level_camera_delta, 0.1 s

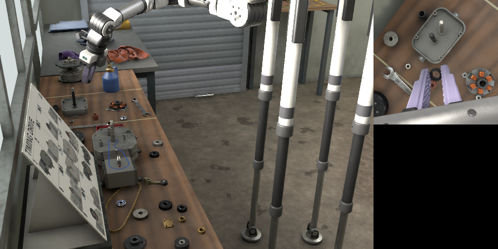R -364 544 1516, -35 93 15, 39 -1 92, 17. Base. Camera 690, 0 43 90, 100 0 0

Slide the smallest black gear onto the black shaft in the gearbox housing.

R462498522500508500483 B500500500
